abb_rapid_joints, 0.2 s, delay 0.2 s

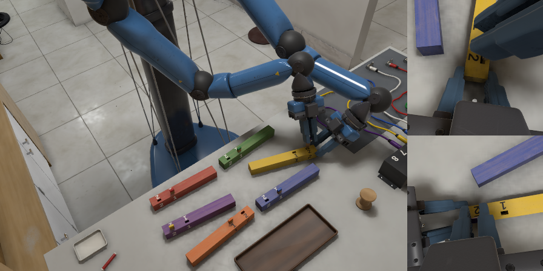R joints -39 35 81 -29 -99 54, 605 80 886, 48 -22 -85, -40 -92 0, 12. L joints 4 47 42 42 -108 -110, 621 108 826, -28 -65 -71, -92 40 0, 29. Torso joints 583. Camera 970 -519 1688, -56 34 -75, 62 78 -10
T_ROB_R: MoveAbsJ [-39.5,35.0,80.5,-28.7,-98.8,54.4], vmax, fine, tool0;
T_ROB_R: g_MoveTo 12.3;
T_ROB_L: MoveAbsJ [3.5,46.7,42.4,41.6,-108.1,-110.4], vmax, fine, tool0;
T_ROB_L: g_MoveTo 29.3;
Set_torso [583.0];

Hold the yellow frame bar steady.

T_ROB_R: MoveAbsJ [-39.4,35.4,79.8,-28.6,-98.5,54.5], vmax, fine, tool0;
T_ROB_R: g_MoveTo 0.0;
T_ROB_L: MoveAbsJ [3.5,46.9,41.4,41.4,-107.5,-111.0], vmax, fine, tool0;
T_ROB_L: g_MoveTo 0.0;
